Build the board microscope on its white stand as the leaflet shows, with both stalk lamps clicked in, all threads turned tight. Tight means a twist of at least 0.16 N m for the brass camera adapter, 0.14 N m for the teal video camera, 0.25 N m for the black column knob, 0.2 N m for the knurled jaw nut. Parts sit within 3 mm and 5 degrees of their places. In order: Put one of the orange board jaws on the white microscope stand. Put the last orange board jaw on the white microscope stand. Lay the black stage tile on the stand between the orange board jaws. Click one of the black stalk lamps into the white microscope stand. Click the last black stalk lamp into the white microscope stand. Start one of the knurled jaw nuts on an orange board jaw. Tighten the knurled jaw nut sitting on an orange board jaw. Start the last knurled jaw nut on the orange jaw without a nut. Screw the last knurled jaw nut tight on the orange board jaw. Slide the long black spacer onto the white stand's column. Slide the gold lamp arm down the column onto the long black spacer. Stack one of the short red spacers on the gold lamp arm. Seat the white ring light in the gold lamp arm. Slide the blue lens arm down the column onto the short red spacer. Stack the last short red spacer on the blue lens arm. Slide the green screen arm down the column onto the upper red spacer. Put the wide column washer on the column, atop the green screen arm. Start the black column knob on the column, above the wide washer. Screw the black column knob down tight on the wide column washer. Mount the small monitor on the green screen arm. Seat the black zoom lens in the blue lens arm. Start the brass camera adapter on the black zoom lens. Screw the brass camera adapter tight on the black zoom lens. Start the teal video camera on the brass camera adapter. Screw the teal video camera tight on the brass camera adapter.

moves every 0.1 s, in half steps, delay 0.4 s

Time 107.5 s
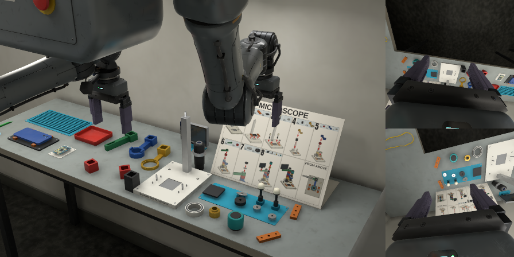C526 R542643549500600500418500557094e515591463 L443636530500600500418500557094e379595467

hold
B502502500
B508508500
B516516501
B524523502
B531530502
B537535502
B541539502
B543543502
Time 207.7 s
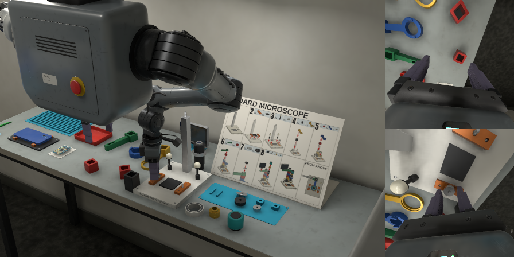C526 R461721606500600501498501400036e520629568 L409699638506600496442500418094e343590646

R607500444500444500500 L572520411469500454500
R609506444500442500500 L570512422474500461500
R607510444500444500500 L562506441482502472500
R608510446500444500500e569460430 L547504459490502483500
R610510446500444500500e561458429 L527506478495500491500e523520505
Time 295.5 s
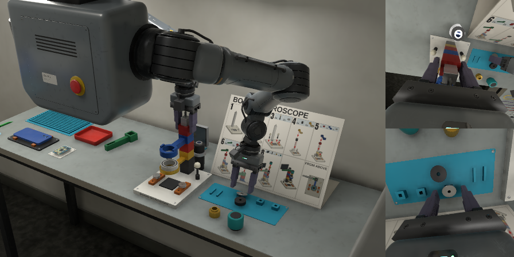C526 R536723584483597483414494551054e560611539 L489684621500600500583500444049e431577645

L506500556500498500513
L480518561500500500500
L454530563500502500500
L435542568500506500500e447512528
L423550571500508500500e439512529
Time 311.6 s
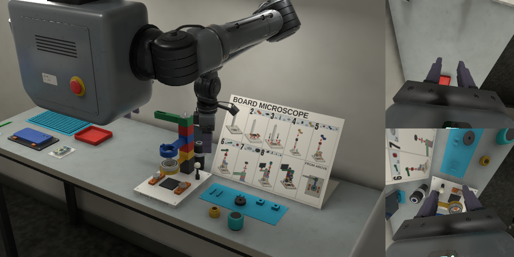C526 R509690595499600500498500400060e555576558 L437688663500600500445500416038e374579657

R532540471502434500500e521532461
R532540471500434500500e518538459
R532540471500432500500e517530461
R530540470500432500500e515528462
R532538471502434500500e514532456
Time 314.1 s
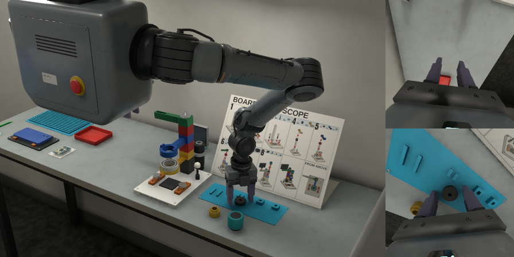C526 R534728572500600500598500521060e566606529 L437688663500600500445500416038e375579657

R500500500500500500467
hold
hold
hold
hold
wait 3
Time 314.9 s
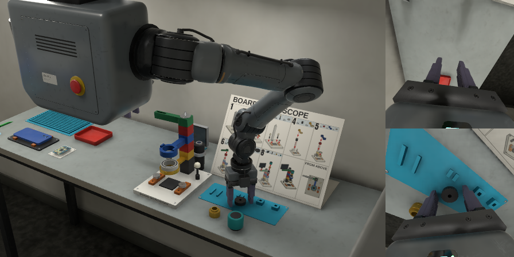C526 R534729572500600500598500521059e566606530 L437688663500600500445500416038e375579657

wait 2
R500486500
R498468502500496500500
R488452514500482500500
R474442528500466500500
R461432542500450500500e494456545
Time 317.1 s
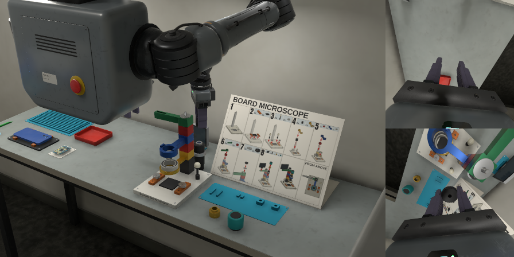C526 R501670606500600500476500597035e550568561 L437688663500600500445500416038e375579657

R480510527500480502500
R493516509502492500500
R500512502
R502504500500500500500
hold
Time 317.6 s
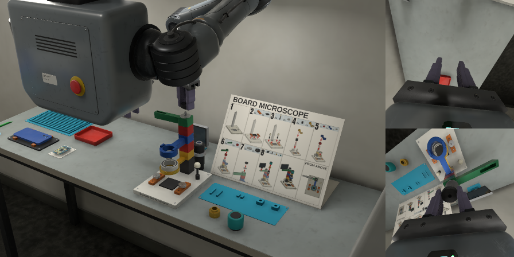C526 R489663620500600499434500575035e535560573 L437688663500600500445500416038e375579657

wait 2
R500502498
R498504498
R498508498
R500510500
R500510502
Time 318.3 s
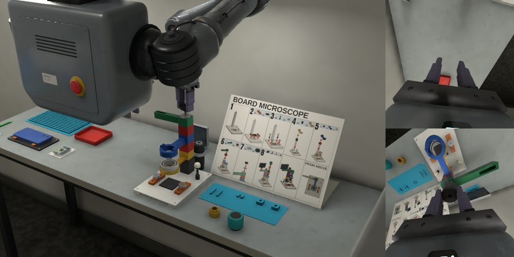C526 R489664621500600500433500574035e535561573 L437688663500600500445500416038e374579657

R500508500
R500508500
R500510500
R500510500
R500510500
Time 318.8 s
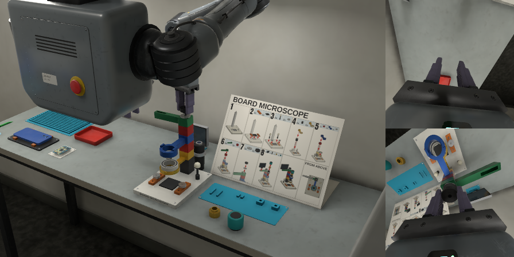C526 R489667621500600500433500575035e535563573 L437688663500600500445500416038e374579657

hold
R500500500
hold
hold
hold
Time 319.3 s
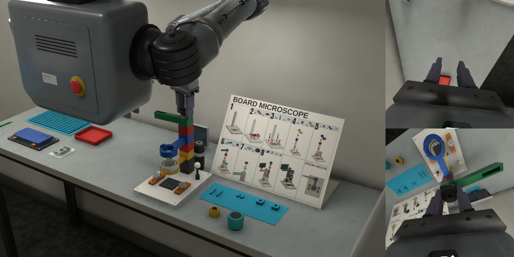C526 R489668621500600500433500574035e535564574 L437688663500600500445500416038e374579657

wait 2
R500500500500546500500
R500500500500594500500
R500500500500610500500
R500500500500612500500
R500500500500612500490e504512499
R500500500500612500500e500502500
R500500500500612500500e500502500
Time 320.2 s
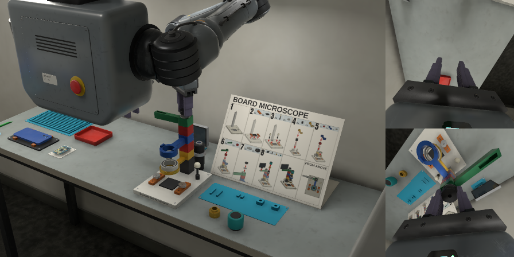C526 R489668621500600500463500593035e536567574 L437688663500600500445500416038e374579657

R500500500500612500500e500500500
R500500500500612500500e500498500
R500500500500610500500e500500500
R500500500500612500500e500500500
R500500500500612500500e500498500
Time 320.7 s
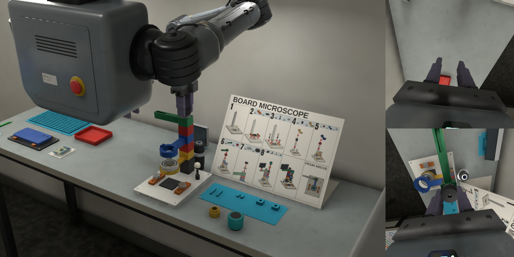C526 R489668621500600500572500569035e537570573 L437688663500600500445500416038e374579657

R500500498500612500500e500504500
R500500498500610500500e504500497
R500500498500612500500e500502500
R500500498500612500500e500500500
R500500498500612500500e500500500
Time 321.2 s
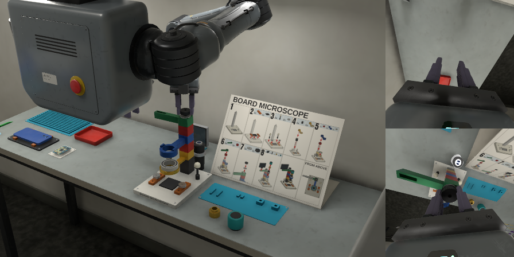C526 R489668621500600500598500480035e537570573 L437688663500600500445500416038e375579657

R500500498500610500500e498494500
R500500498500612500500
R500500498500612500500e500502500
R500500498500612500500e500498500
R500500498500612500500e498494500
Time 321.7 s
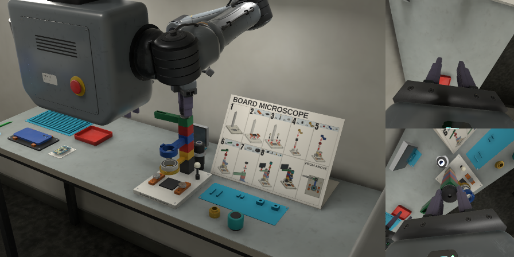C526 R490668621500600500529500404035e538571573 L437688663500600500445500416038e374579657

R498500500500612500500e500500500
R498500500500612500500e500498500
R498500500500612500500e502502500
R500500500500606500512
R500500500500572500500
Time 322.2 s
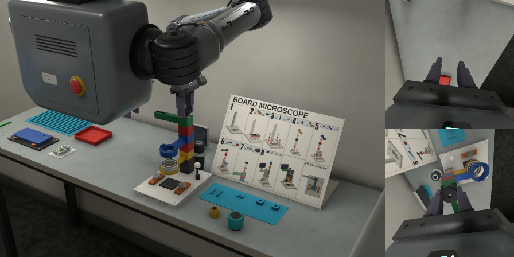C526 R490669620500600500422500437035e538571573 L437688663500600500445500416038e374579657

R500500500500524500500
R500500500500462500500e496484501
R500500500500412500500
R500500500500392500500
R500500500500388500500e490470501
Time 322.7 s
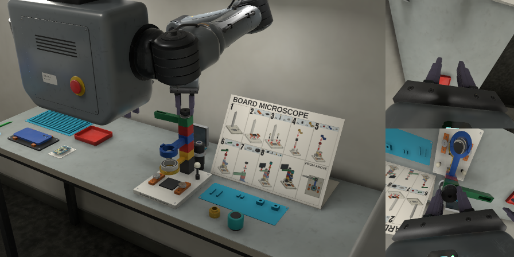C526 R489669620500600500401500517046e538573573 L437688663500600500445500416038e374579657

R500500500500386500500
R502500500500386500500e486466502
R500500500500388500500
R500500502500388500500
R500500502500388500500e482466501
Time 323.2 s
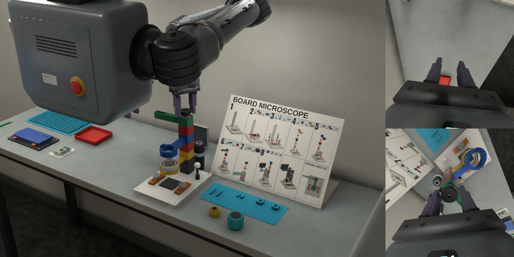C526 R489669621500600500424500435047e536566574 L437688663500600500445500416038e374579657

R500500500500388500500
R500498500500388500500
R500498500500388500500e476468501
R500500500500388500500
R498500500500388500500
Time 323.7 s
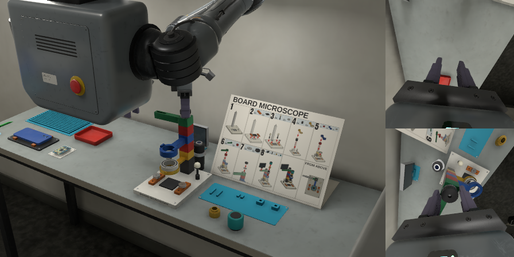C526 R490669621500600500511500401047e532559574 L437688663500600500445500416038e375579657

R498500500500388500500e490490501
R500500500500386500500e502502500
R500500500500388500500e502502500
R500500500500388500500e498498500
R500500500500388500500e500500500
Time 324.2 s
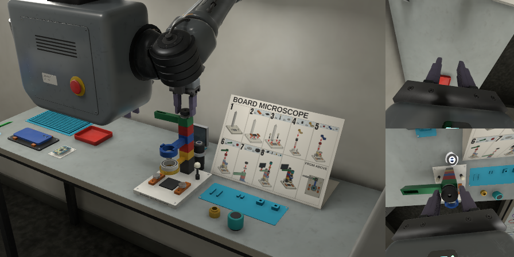C526 R489669621500600500593500463047e525551575 L437688663500600500445500416038e374579657

R500500500500388500500e498500500
R500500500500388500500e498498500
R500500500500386500500e502502500
R500500500500386500500e498498500
R500500498500388500477e498498500
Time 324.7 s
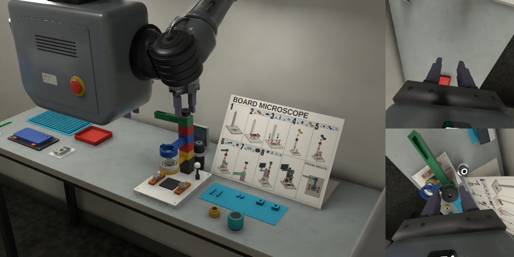C526 R489669621500600500576500565047e525550575 L437688663500600500445500416038e374579657

R500500498500388500500
R500500500500396500500
R500500500500436500500
R500500500500478500500
hold
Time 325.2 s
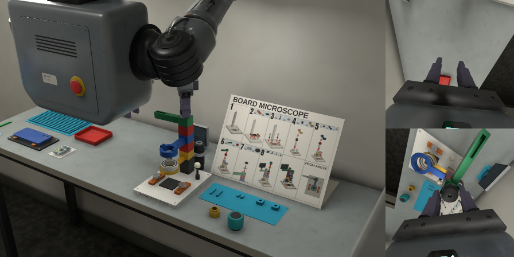C526 R489669621500600500477500597047e525550575 L437688663500600500445500416038e374579657

hold
hold
hold
R500500502500548500500
R500500502500596500500
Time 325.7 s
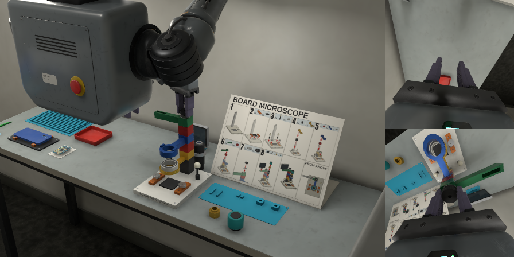C526 R489669620500600500433500574035e521547575 L437688663500600500445500416038e374579657

R500500500500610500500
R500500500500612500500
R500500500500612500500
R500500500500610500500
R502500500500612500500
R502500500500612500500e520528497
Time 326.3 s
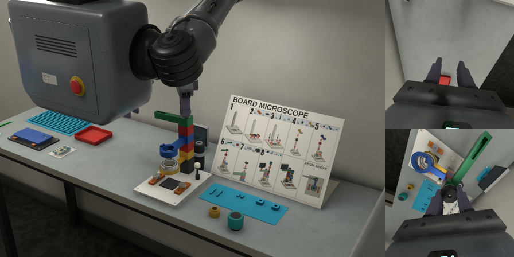C526 R489669621500600500495500600035e526552575 L437688663500600500445500416038e374579657

R502500500500612500500
R500500498500610500500
R500500498500610502500
R500500498500612502500e514524496
R500500498500612500500
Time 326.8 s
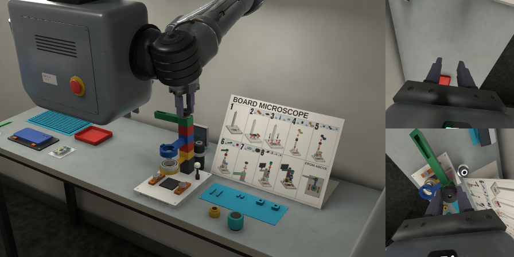C526 R489669621500600500585500552035e532561574 L436688663500600500445500416038e374579657

R500500498500610500500
R500500498500612500500e510516497
R500500498500612500500e500502500
R498500498500612500500e500500500
R498500498500610500500e500500500
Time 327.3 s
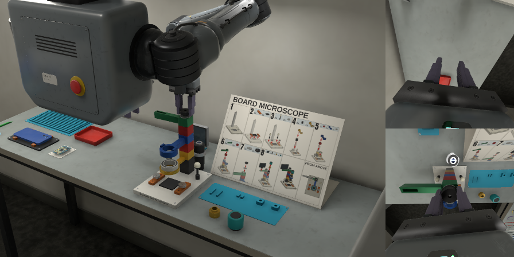C526 R490669621500600500586500450035e537569574 L437688663500600500445500416038e374579657

R498500498500610500500e500498500
R498500498500612500500e500498500
R498500498500612500500e500500500
R498500498500612500500e500500500
R498500500500612500500e500498500
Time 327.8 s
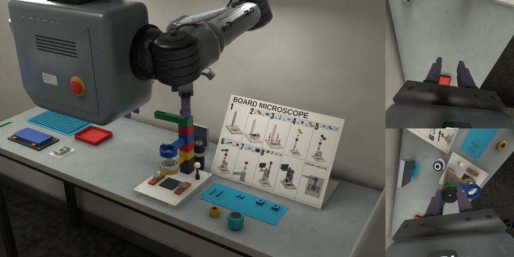C526 R490669621500600500487500401035e538571573 L437688663500600500445500416038e374579657

R498500500500612500500e500498500
R498500500500612500500
R498500500500604500512e506520499
R498500500500570500500
hold
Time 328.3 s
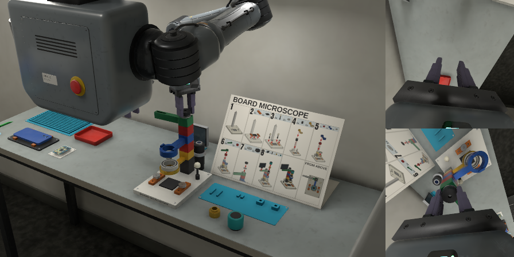C526 R490669620500600500411500455035e538571573 L437688663500600500445500416038e374579657

R500500500500464500500
R500500500500412500500
R502500500500390500500e492470501
R502500500500386500500
R500500502500388500500e488468502
